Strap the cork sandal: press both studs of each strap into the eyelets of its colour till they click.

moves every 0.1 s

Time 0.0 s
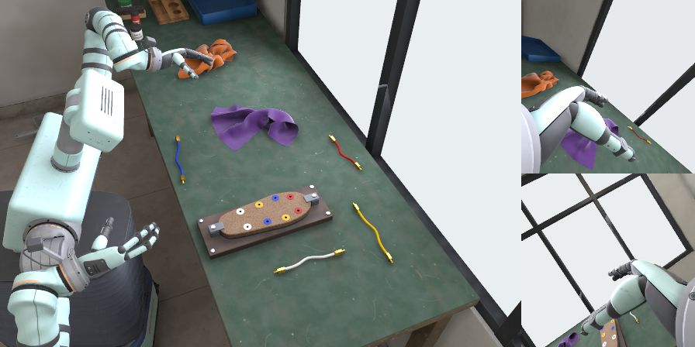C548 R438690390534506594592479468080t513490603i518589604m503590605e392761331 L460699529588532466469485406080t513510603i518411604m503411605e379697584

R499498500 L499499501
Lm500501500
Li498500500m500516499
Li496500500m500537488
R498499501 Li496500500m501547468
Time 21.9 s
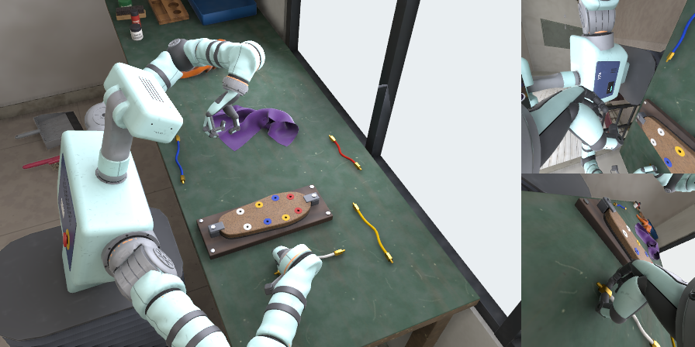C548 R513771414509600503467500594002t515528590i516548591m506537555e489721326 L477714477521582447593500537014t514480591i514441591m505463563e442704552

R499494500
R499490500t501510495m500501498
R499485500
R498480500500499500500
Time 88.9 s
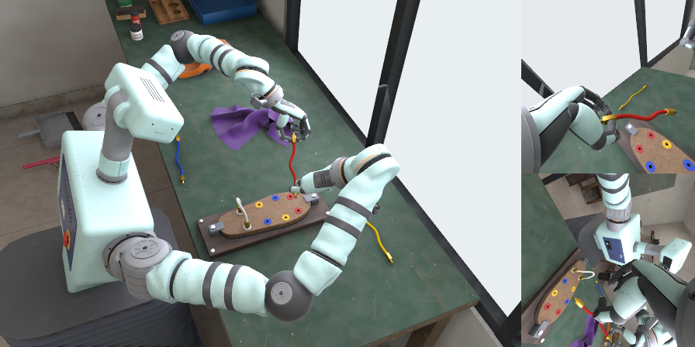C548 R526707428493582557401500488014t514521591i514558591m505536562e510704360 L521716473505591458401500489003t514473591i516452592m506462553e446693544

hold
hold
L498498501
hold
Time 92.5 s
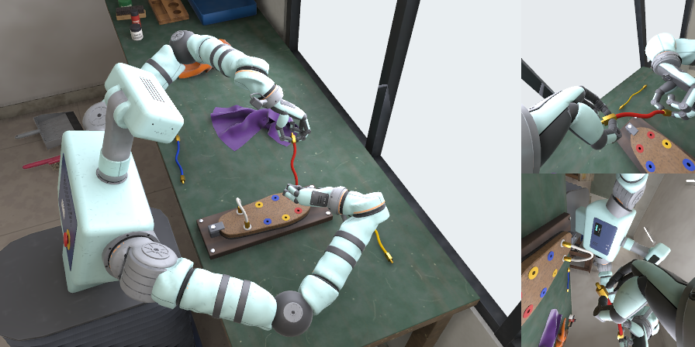C548 R520731448462544581409468475008t515523591i515551592m505536562e513735367 L521716474504591458401500489003t516473591i515452592m506462552e446693544

Rt500504500i500495500
Rt500504500i500495500
Rt500503500i501495500 Lt501488494
Rt500500499i500499499
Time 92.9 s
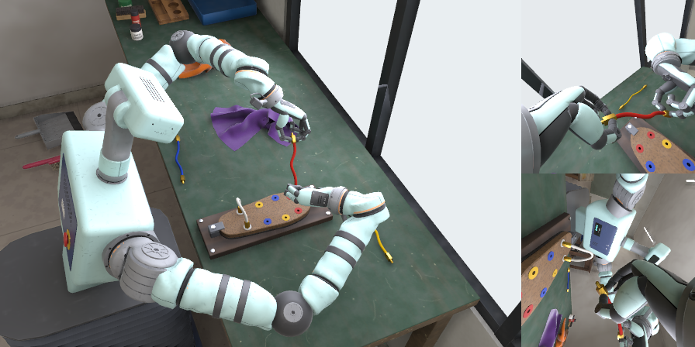C548 R520731448462544581409468475003t515526591i515547593m505536562e513735367 L521716474504591458401500489003t516473591i515452592m506462552e446693544

Rt500502497i501497497m500500499
Rt501505496i501495496m500500497
Rt501506497
Rt501507498i501493497m500500497
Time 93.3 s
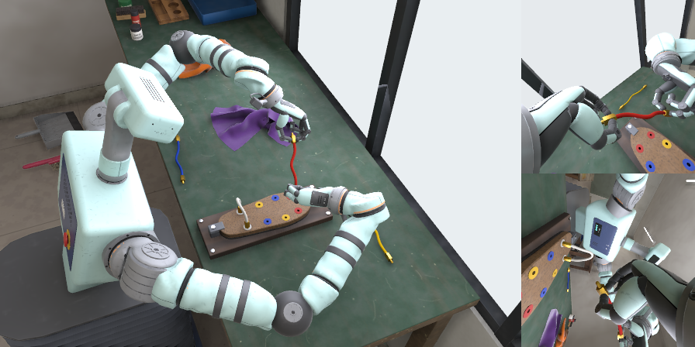C548 R520731448462544581409468475003t515526590i516547592m506536561e513735367 L521716474504591458401500489003t516473591i515452592m506462552e446693544

Rm500500497
Rt501507497
Ri501493496m500500497
hold
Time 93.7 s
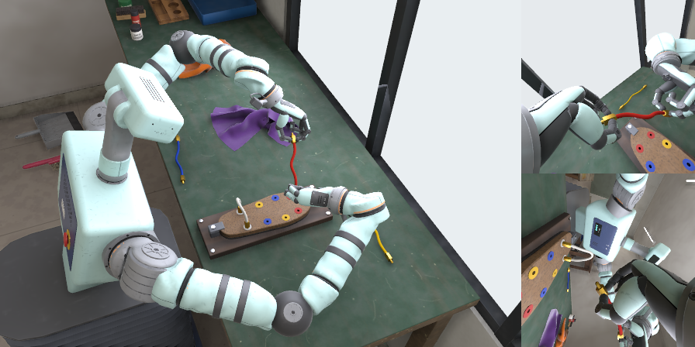C548 R520731448462544581409468475003t515526591i515547592m506536557e513735367 L521716474504591458401500489003t516473591i515452592m506462552e446693544

hold
Rt501504498i501496498
Rt500501500i500499500m500500501
Rt500499500i500501500
Rt500498500i500502500
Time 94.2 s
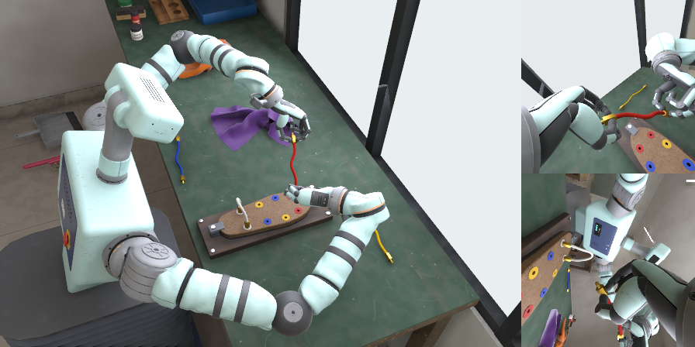C548 R520731448462544581409468475003t515525591i515547592m506536556e513735367 L521716474504591458401500489003t516473591i515452592m506462552e446693544

Rt500497500i500503500
Rt500497500i500504500
Rt500497500i499507500m500500502
Ri499505499m500500504 Lt500488494i503513491
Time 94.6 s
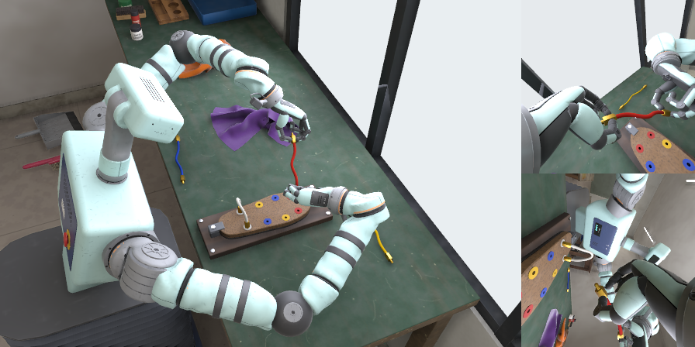C548 R520731448462544581409468475009t515522591i515551592m506536557e513735367 L521716474504591458401500489003t516473591i515452592m506462552e446693544

Rm500500504
Rm500500504
R498498500501501500500t500502500
R498498500501502499500t500503500
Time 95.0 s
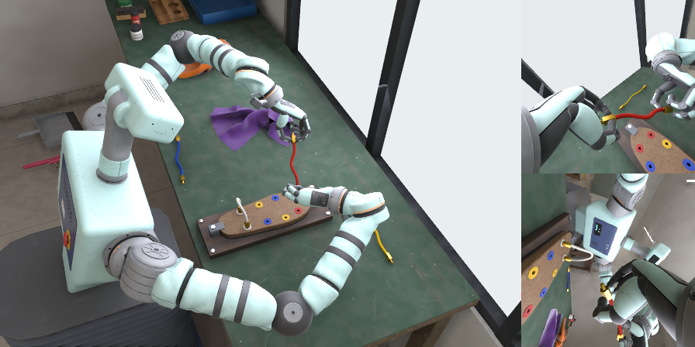C548 R520730448462543582409468475011t515521591i515555592m506536562e513735367 L521716474505591458401500489003t514473591i515452592m506462552e446693544

R499499500501504496500
R498499500501507492500e497503493
R498499500501510489500
R498499500501512486500
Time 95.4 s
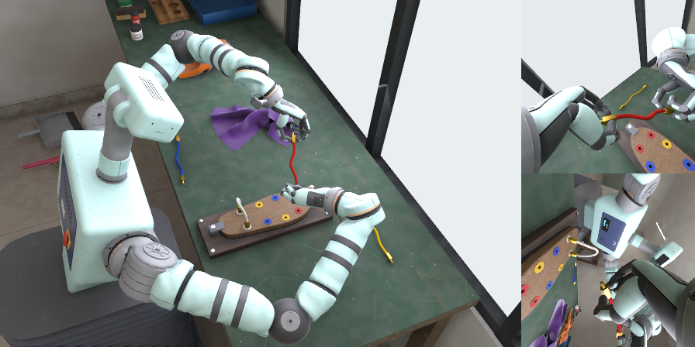C548 R521731448476545586404478484009t515523591i515555592m506536562e511736363 L521716474505591458401500489003t514473591i515452592m506462552e446693544

R498500500502513485500
R498500500502514485500
R498500500502514486500
R498499501502513485500
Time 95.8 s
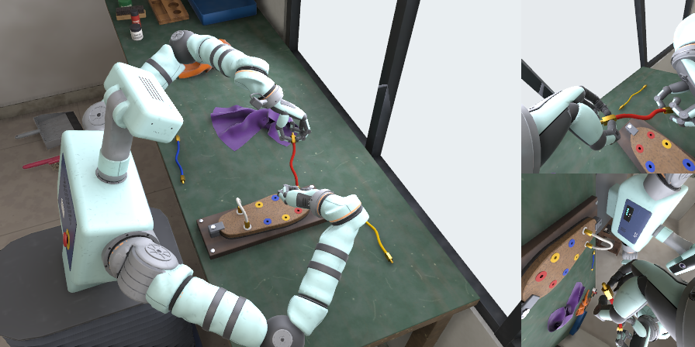C548 R521731448501546589400498502009t515524591i515555592m506536562e508736353 L521716474504591458401500489003t514473591i515452592m506462552e446693544

R497499501502512486500
R497500501502511488500
R498500500501509491500
R499499500501505495500
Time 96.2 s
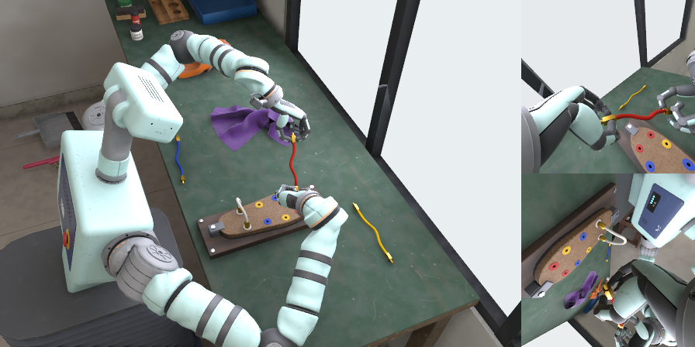C548 R522732449527541587404519521009t515524591i515555592m506536562e505735347 L521716474505591458401500489003t514473591i515452592m506462552e446693544

R499499501501502498500t500504499i501495500
R499499500500501499500
Ri501495500
Rt500502500i500495500
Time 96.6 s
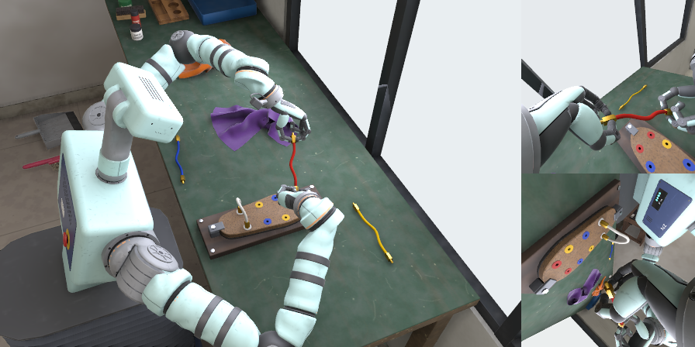C548 R522732449530540587405521523004t515527590i515551592m506536562e504735346 L521716474504591458401500489003t514473591i515452592m506462552e446693544

Rt500502500i500495500
Rt500499500i500499499
Rt500501498i501498497m500500498
Rt500504498i501497497m500500497
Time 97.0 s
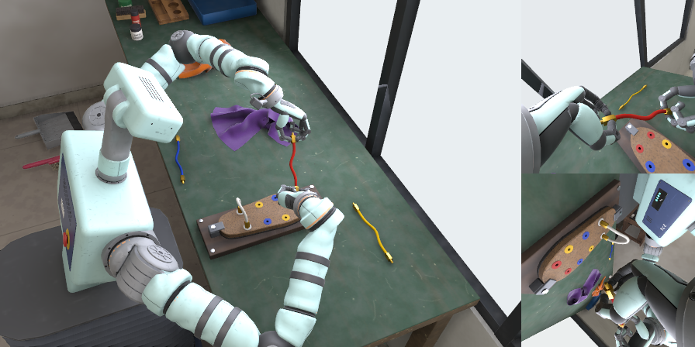C548 R522732449530540587405521523003t515526591i515548592m506536562e504735346 L521716474505591458401500489003t514473591i515452592m506462552e446693544

hold
Rt501505499i501495499m500500497 Lt503487494i502512493
Rm500500497
Rt501504499
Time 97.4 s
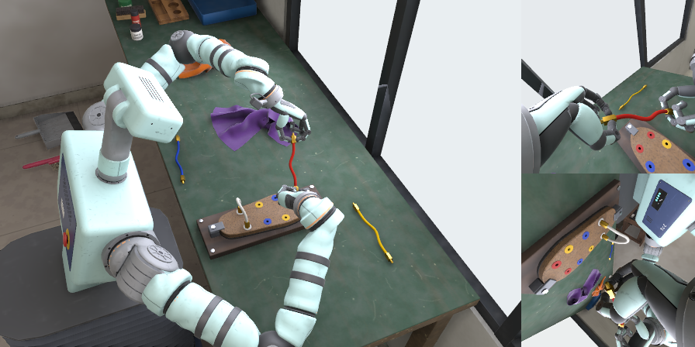C548 R522732449530540587405521523000t515529589i516547591m506536558e504735346 L521716473505591458401500489003t514473591i517452592m506462552e446693544

Rt500505498i500495498m500500497
hold
Rt501505498i501494497m500500497 Lt504486492i500512492
Lt504488493i499510493
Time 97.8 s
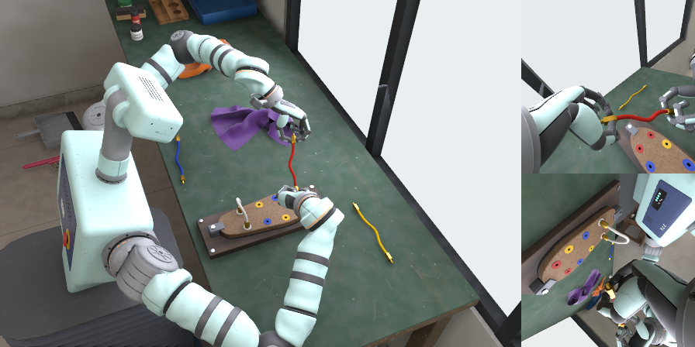C548 R522732449530540587405521523000t514529589i516546591m506536555e504735346 L521716474505591458401500489003t514474592i518453592m506462552e446693544

Rm500501498 Lt504490495i499508495
Rt501505498 Lt503492496i499506497
hold
Li501505497
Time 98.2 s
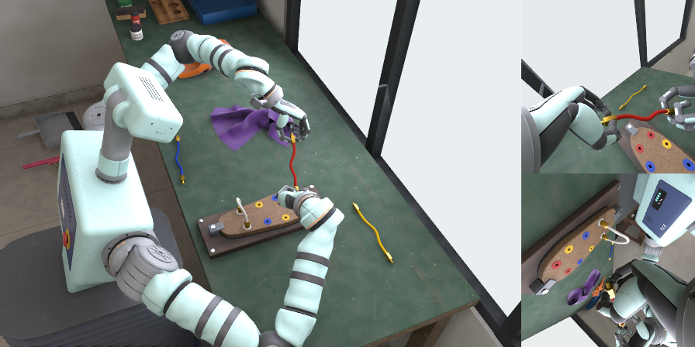C548 R522732449530540587405521523000t515529589i517546591m506537553e504735346 L521716474505591458401500489004t516474592i515453592m506462552e446693544

hold
hold
hold
Rt502508497i501491495 L499499500498500500500
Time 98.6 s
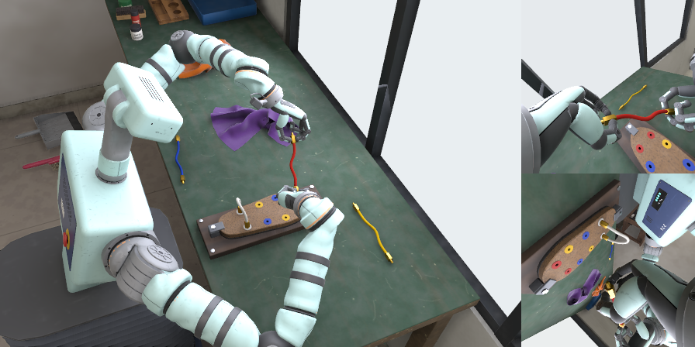C548 R522732449530540587405521523000t515530589i517546591m506537553e504735346 L521716474505591458401500489004t516473591i515452592m506462552e446693544

Rt502510496i501490494 L499500500495500500500
R499497500 L499503501490500499500
R499496500t501510496i502490494 L498505502484500499500
R499495499 L498507503480500500500
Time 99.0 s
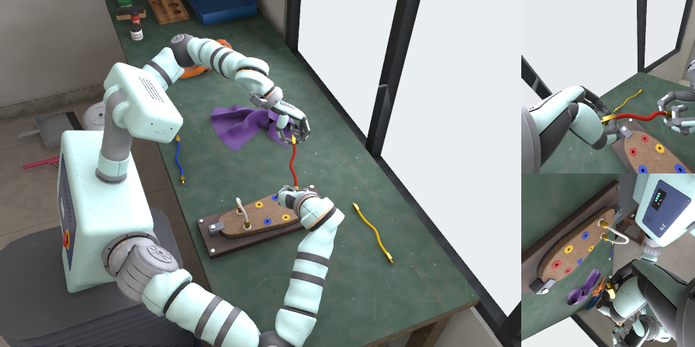C548 R522731448530540587405521523000t516533588i516542590m506538553e504735346 L521718473505583445401499489003t516473591i515452592m506462552e445699548

R499495499t500507498i501493497 L499508503478500499500
R499495499t500505498i501494497 L500509502477500499500i501507497
R499496499500499500500t500506498 L499509501478500499500t501491496i502508496
R499497500498497501500t500507497i501493496 L498509500482499500500t500493497i501507497
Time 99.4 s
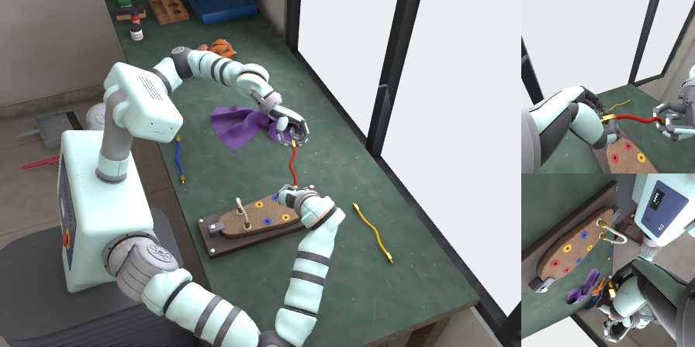C548 R522730448529540587405521523000t515533589i516542591m506538553e504734345 L521721473505561421401496490003t516473591i515452592m506462552e442714554

R500498501496495501500 L499510498487499500500i501506496
R501500504494492502500 L499510494496498499500
R502502506492489504500t500508496 L498510492503497500500
R501503508490488504500t501509496i502491495 L498510491507496500500
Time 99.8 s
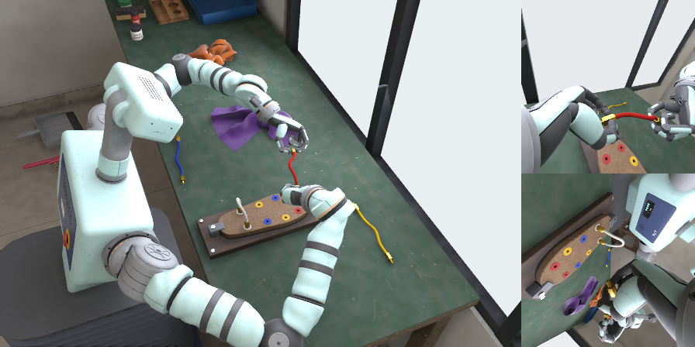C548 R522731449520546586403519512000t515533590i516542591m506538552e508731352 L521725472508553416401495488003t515473591i515452592m506462552e441719555

R501504509489487504500t501510495i502490494 L498510491509496500500i501507497
R501504509489486504500t501511494i502490493 L498510491509496500500t502492497i502508496
R501504509489486504500t501512493 L498510490509497500500t502491496i502509495
R502504510489487504500 L499510490510497500500t502490496i502510494
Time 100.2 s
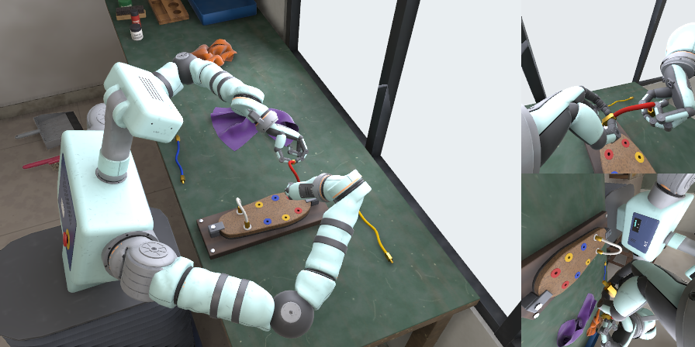C548 R523734453496562579402511486000t515533590i516541592m506538552e513725364 L521731468512564424402497481002t515472590i516452593m506462552e444716552

R501504510489487504500 L499510490510496501500i502512492
R500504509490487503500i502489492 L498509490509496501500t502489495i502513491
R500503508491489503500 L498507492508497500500
R500501505494493502500 L499504494506498500500
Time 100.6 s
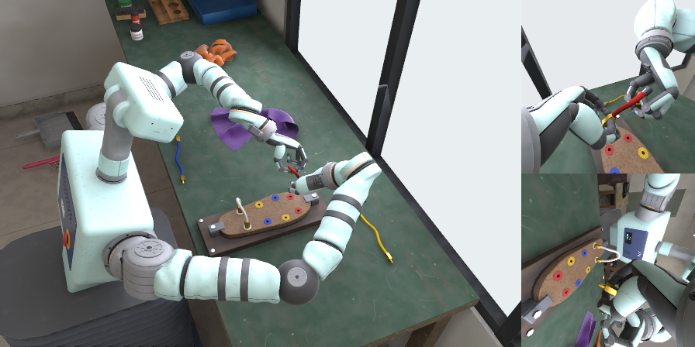C548 R524736456478571567406502467000t515533590i516541592m506538551e516719378 L521736465516573434403499476002t515472590i515452593m506462552e448713549

R499500503497496500500 L499502496
Rt501513493i502490492 L499500498502499500500
R498499501499500500500
hold
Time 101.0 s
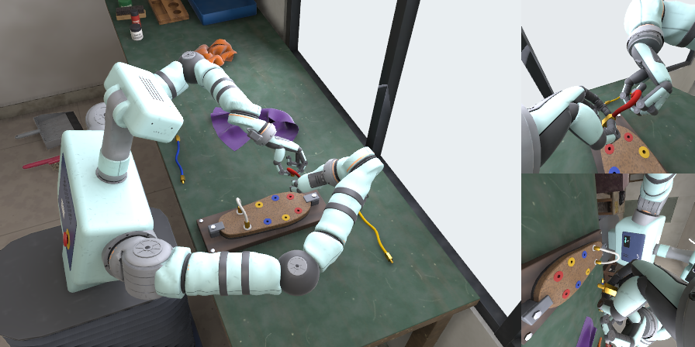C548 R524736456475573564407500464000t515533591i517540591m506538551e516717381 L521737464517575436403500475002t514472590i515452593m506462552e449712548

hold
R498498499
R499495497t501507496i501496496 L499498500
R500489492t500496500i499509499m500499506 L499497500502501501500i503514491
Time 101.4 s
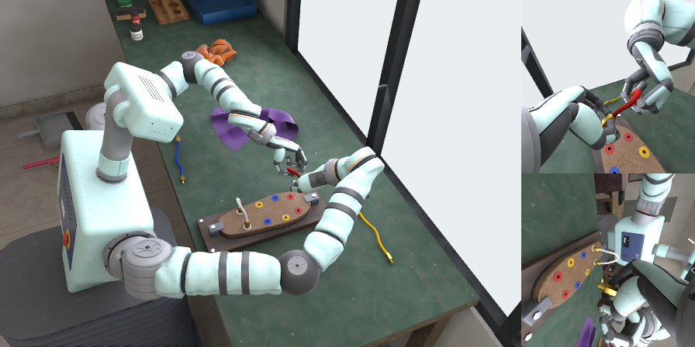C548 R524736456475573564407500464000t515533591i516540591m506538551e516717381 L521737464517575436403500475002t514472590i515452593m506462552e449712548

R502483486499501499500t499488500i498517500m500499507 L499496502504502501500
R502477480498503499500t499487500i498516501m499499510 L498495503506503501500
R501473476497505499500t499488500m499500508 L498495505508503501500
R500469474496507499500t499495500 L499494507509504502500
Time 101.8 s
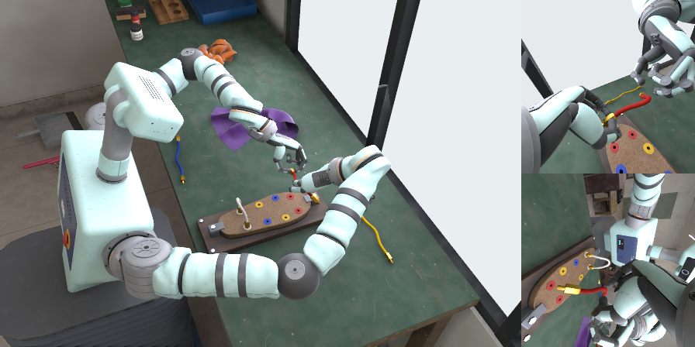C548 R526727448479575563405500468013t514520591i514557592m505536561e515712374 L520736466513580442402501479002t517472590i515453592m506462552e449708547

R498468472496508499500t500499500 L498493507510505502500
R497467471495509499500t500502500i500501500 L498494507510505502500
R497467472495509499500 L498494507509504502500
R498470475495508499500 L498495506507503501500
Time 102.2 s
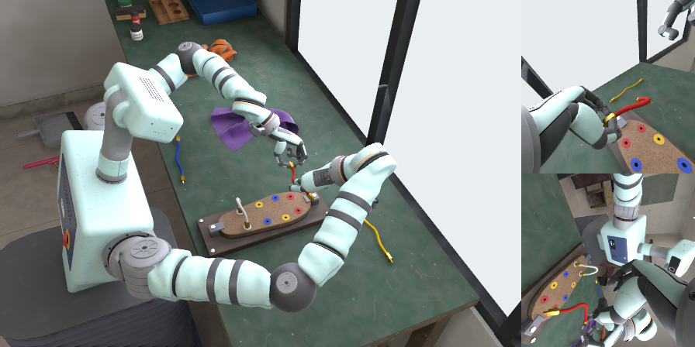C548 R526715437487579560402500479015t514520591i514558592m505537563e512704364 L520735469507587452401500485002t517473591i515453592m506462552e449702546

R498474478496507499500 L499496504505503501500
R498482486497505499500m500500499 L499497503
R498490493 L498498501501501500500
R498495497500501500500
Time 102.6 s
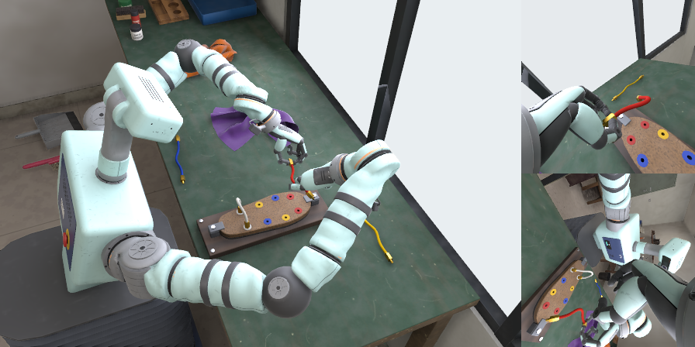C548 R526705428494582557401500488014t514520591i514559592m505537562e509700360 L520734470504591458401500489002t517473591i515453592m506462552e448701546

L499498500
hold
hold
R498499501
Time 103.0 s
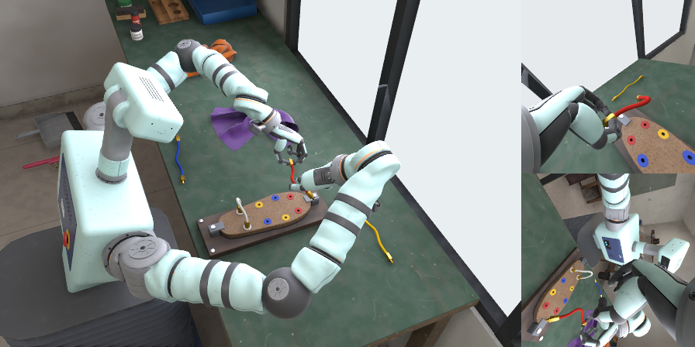C548 R526705428494582557401500489014t514521591i514559592m505537562e509700360 L520734470505591458401500489002t517473591i515453592m506462552e449701546

hold
hold
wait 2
R498501501501499500500t499494500i499505500
R499505503503497499500 Lt499488495i503513490
